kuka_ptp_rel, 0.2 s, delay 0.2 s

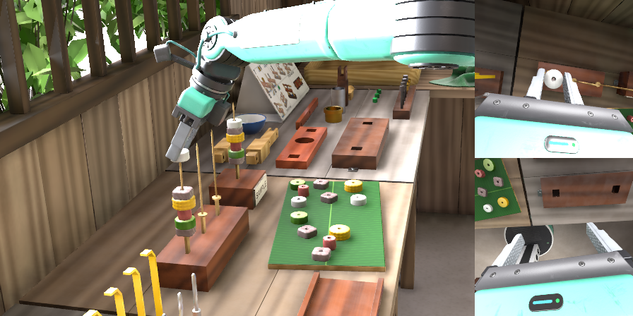R joints 103 73 -86 117 -79 103 -134, 471 -381 310, 0 0 -100, 0 -100 0, 110. L joints 105 37 -110 81 85 -57 -139, 790 234 245, 49 -6 -87, -12 -99 0, 32. Torso joints 600. Camera 476 1330 608, 18 -93 -32, -98 -17 -6

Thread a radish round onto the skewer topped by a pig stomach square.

L: PTP_REL {A1 -1.21, A2 -0.25, A3 -1.35, A4 0.06, A5 -1.11, A6 2.08, A7 1.11}
L: GRIP(29.6)
